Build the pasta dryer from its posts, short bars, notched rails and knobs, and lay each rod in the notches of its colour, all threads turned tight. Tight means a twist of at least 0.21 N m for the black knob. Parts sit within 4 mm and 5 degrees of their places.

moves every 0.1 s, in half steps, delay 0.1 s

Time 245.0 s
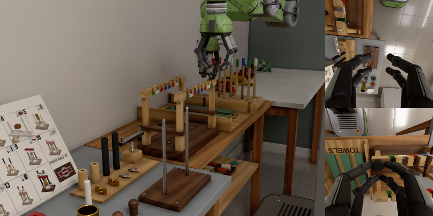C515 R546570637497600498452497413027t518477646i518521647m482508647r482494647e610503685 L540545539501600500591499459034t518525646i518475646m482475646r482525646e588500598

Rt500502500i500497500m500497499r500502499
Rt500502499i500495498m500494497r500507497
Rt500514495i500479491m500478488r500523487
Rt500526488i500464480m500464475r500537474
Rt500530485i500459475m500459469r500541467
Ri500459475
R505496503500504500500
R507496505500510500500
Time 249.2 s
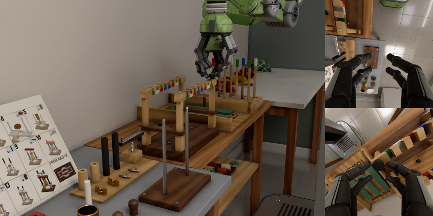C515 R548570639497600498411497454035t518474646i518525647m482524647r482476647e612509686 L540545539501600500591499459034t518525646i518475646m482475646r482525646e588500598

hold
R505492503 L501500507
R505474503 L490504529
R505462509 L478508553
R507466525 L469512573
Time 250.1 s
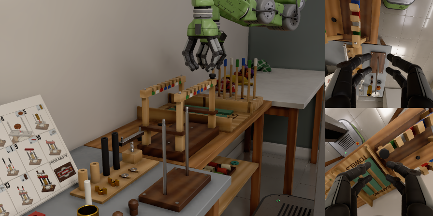C515 R549562648497600498412496454033t518475646i518525647m482524646r482475647e614517692 L530549558500600499591499458034t518525646i518475646m482475646r482525646e586507609

R526492610503496500500 L456520596t500499500i500501500m500501500
R526492610 L456520596t500495499i500506499m500506499r500495499
R526492610503496500500 L456520596500502500500t500499500i500501500m500500501r500500501
R527494611 L456518596i500499500
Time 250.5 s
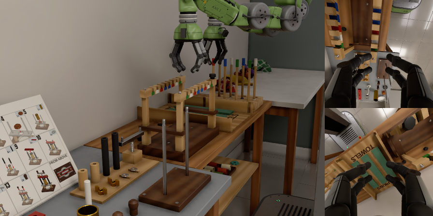C515 R554561670495600498413495451033t518475647i518525647m482524646r482475647e621528704 L520554579500600498591499458031t518523646i518477646m482477646r482523646e584513619

R527496611 L455516597m500498501r500502501
R530496612503498498500 L453514596
R531496610503496498500 L449512594
R534498608 L448516592
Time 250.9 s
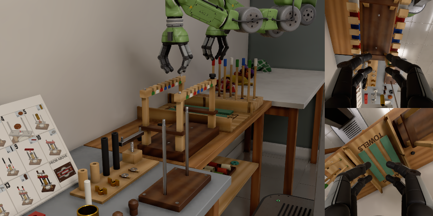C515 R559559693495600498414495450033t518475647i518525647m482524646r482475647e629529717 L510557599501600498590498457032t518523646i518476646m482476647r482524647e579516627

R536500609503498500500e524496527 L447520591501502504500i500501500e468502533
R534500611 L448526589
R533498612 L454530590
R533500609 L458538589
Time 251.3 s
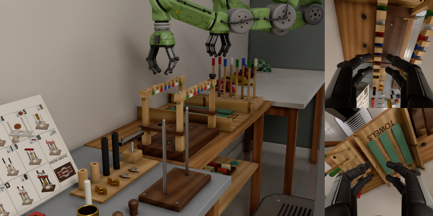C515 R566559716495600499415495448033t518475647i518525647m482524646r482475647e639528727 L498562619500600498590499457031t518524646i518477646m482476647r482524647e572517635

R531500610 L464546587501498502500
R531500610 L473558585
R533500609 L484568579501500502500r500499499
R536500609 L495578571t500499500m500501499
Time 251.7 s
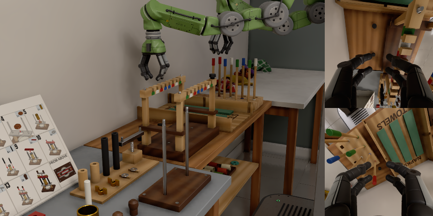C515 R572559739495600499415495448033t518475646i518525647m482524646r482475647e646528734 L490572637500600498591499458031t518524646i518477646m482476647r482524647e567520642

R536502609502502499500 L504584563r500499500
R536504607 L512590557
R538506605500502497500 L517594550502498503500i500501500m500501500
R539506607500504497500 L524596543504498502500m500500501
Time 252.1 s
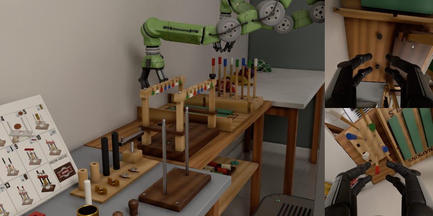C515 R579559761495600499414495449033t518475647i518525647m482524646r482475647e650527740 L490590651500600498590499457030t518523646i518477646m482477646r482523646e567527649

R540506606 L527596537
R541508603502504499500 L526590530
R542508605 L525580521
R544508603500504500500 L516562510
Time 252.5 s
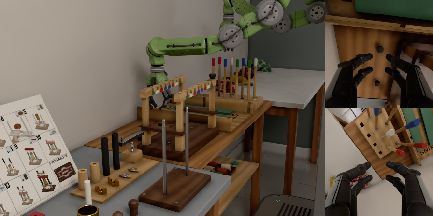C515 R587561784496600498413496451033t518475647i518525647m482524646r482475647e651527747 L494610660500600500591500458029t518523646i518478646m482477647r482523647e570533652

R544508600500504500500 L507540505
R540510596502504499500 L503520500
R538510587 L502506499
R532506569502502499500
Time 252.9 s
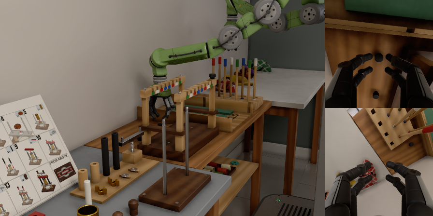C515 R596563805497600498412496453033t518475647i518525647m482524646r482475647e650526756 L496620661500600500591500458029t518523646i518478646m482477647r482523647e570534653

R524504550
R513500526
hold
hold
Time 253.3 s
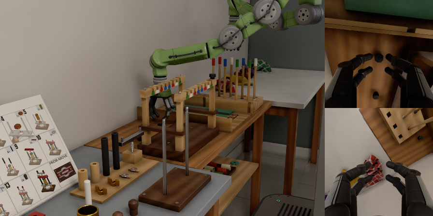C515 R600565816497600497411496454033t518475647i518525647m482524646r482475647e650526762 L496621661500600500591500458029t518523646i518478646m482477647r482523647e570534652

R500498497500502500500
hold
hold
hold
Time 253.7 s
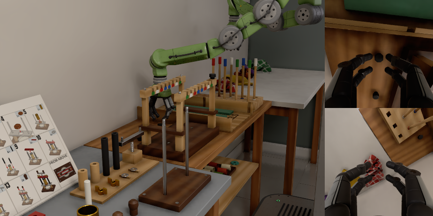C515 R600565816497600498411497455033t518475647i518525647m482524646r482475647e650526762 L496621661500600500591500458029t518523646i518478646m482477647r482523647e570534652

hold
R502500496
R501500494
hold
hold
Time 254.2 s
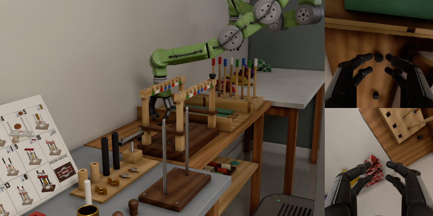C515 R600565816497600498411497455033t518475647i518525647m482524646r482475647e650526761 L496621661500600500591500458029t518523646i518478646m482477647r482523647e570534652

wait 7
L502498499
hold
hold
hold
L503510498500494500500t500499500i500501500m500503499r500498500
L503522498502492499500t500495498i500507498m500509497r500492497
L502526499502492499500t500499500i500500501m500502499r500499500
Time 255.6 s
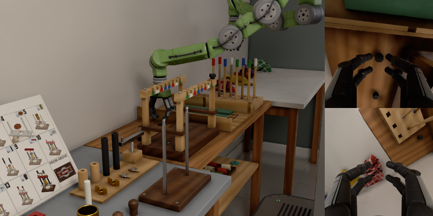C515 R600565816497600498411496455033t518475647i518525647m482524646r482475647e650526761 L496622661500600500591500459029t518522646i518478646m482478647r482522647e569534652

L502524499t500495499i500507498m500508498r500492498
L502524499t500501501i500499501m500499501r500501501
L504522499t500498500i500505499m500503500r500496499
Lt500491497i500513496m500512496r500488496
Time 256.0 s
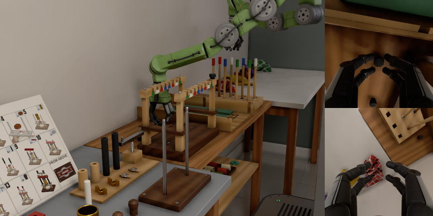C515 R600565816497600498411497455033t518475647i518525647m482524646r482475647e650526761 L496628661501600500593500463020t518518646i518483645m482485645r482516645e565531653

L504502499t500499500i500501500m500501500r500499500
Lt500502501i500495502m500495502r500505502
Lt500502502i500496503m500496503r500504503
Lt500498502i500502502m500501502r500499502
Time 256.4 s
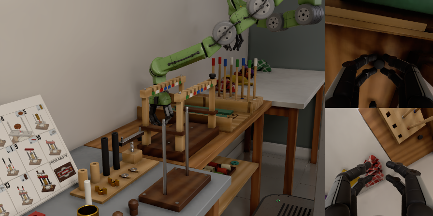C515 R600565816497600498411496455033t518475647i518525647m482524646r482475647e650526761 L496629661500600500593500463015t518516645i518486645m482487645r482514645e563529653

Lt500496501
Lt500495500i500505500m500505500r500495500
Lt500496498i500505498m500505498r500496498
Lt500491497i500513495m500513495r500488495
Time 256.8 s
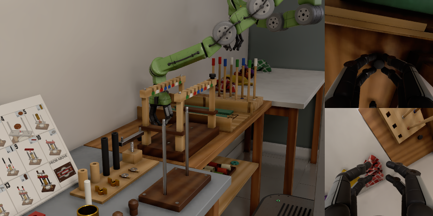C515 R600565816497600498411497455033t518475646i518525647m482524646r482475647e650526761 L496629661500600500593500463009t518513647i518488647m482488647r482513647e563529653

Lt500499499i500502499m500502499r500498499
Lt500496499i500506498m500506498r500494498
Lt500492497i500511495m500511495r500488495
Lt500490496i500514494m500514494r500486494
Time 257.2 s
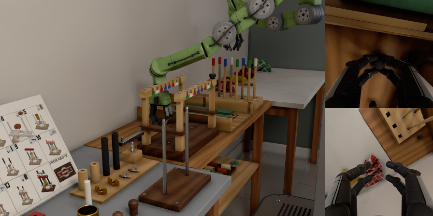C515 R600565816497600498411497455033t518475647i518525647m482524646r482475647e650526761 L496629661500600500593500463000t519509645i518493645m482493645r482508645e564529653

Lt500492497i500512495m500512495r500488495
Lt500495498i500508497m500508497r500491497
Lt500497499i500505498m500505498r500493498
L503494500t499498500i500502499m500502499r500496499
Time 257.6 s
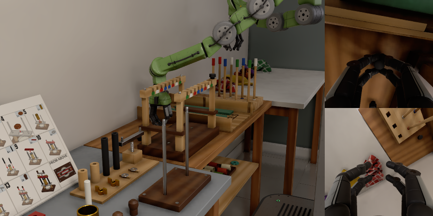C515 R600565816497600498411497455033t518475646i518525647m482524646r482475647e650526761 L496629661500600500593500463000t519507645i518495645m482495645r482507645e563529653

L503474500t499499500i500501500m500501500r500498500
L504450499500498500500t499500500i500499500m500500499r500499500
L504426499498494501500m500499500
L504408502497490500500t500501500i500499500r500500499
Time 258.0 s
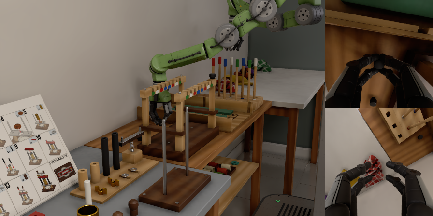C515 R600565816497600498411497455033t518475647i518525647m482524646r482475647e650526761 L496625661500600500593500463000t519508646i518494646m482493646r482507646e567533652

L507396505497480500500r500501500
L507392509497470500500m500499500
L510392515497464500500i500499501m500499501
L511394517497462500500i500500501m500501501
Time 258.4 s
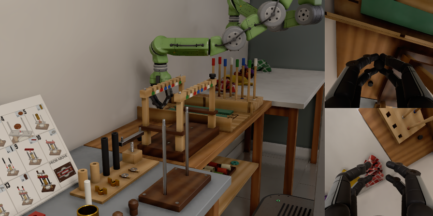C515 R600565816497600498411497455033t518475647i518525647m482524646r482475647e650526761 L497604662499600499597500476000t519508646i518493645m482492645r482508646e574535653

L512398516499462498500
L514400514499462498500m500501500
R502498499 L517398509499460498500
L520400499499460498500
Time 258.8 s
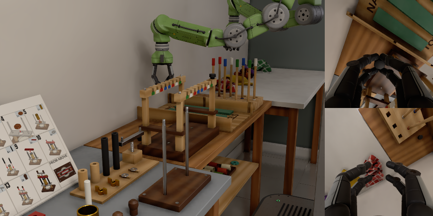C515 R600565816497600498411497455033t518475646i518525647m482524646r482475647e650526761 L499583665500600497600500503000t519509646i518493646m482492647r482509646e575532654

L530406484499462498500
L544416468499464498500
L560442457500466500500
L571466454500470500500
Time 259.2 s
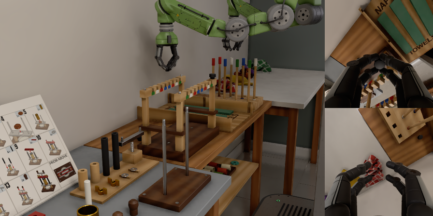C515 R600565816497600498411497455033t518475646i518525647m482524646r482475647e650526762 L505564663500600497595501530000t519509646i518493646m482492646r482509646e578526653

L565492453499476498500
L547508460500484497500
L526522475500492497500
L508524488
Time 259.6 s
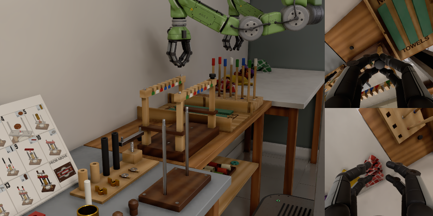C515 R600565816497600498411496455033t518475647i518525647m482524646r482475647e650526762 L518561654500600497589501546000t519509646i518493646m482492646r482509646e589526649

L502518496
hold
L504500499
hold
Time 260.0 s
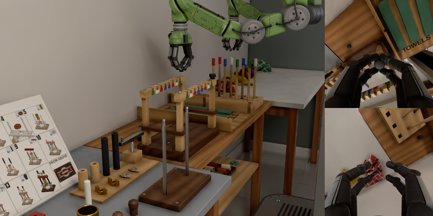C515 R600565816497600498411497455033t518475647i518525647m482524646r482475647e649526762 L518564652501600497588500547000t519509646i518493646m482492646r482509646e590529648

hold
hold
hold
hold
